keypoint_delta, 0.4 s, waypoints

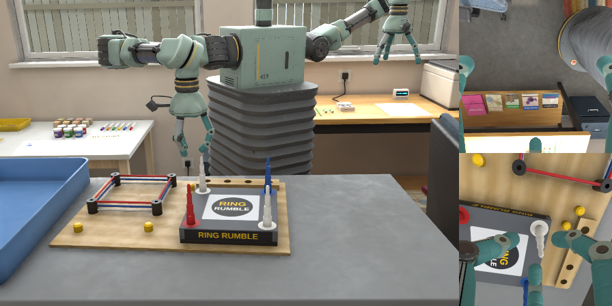R -110 349 1008, -1 100 0, 42 0 91, 43, tips 0 -30 146, 26 15 147, -26 15 147. L 576 200 1487, 0 100 0, -89 -1 -47, 142, tips 0 82 147, 71 -41 147, -71 -41 147. Base. Camera 528, -1 34 94, 100 2 0

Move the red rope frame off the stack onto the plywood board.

R479501492532501494473501506t500500500i500500500m500500500 L500500500500500500500501499 B500500500
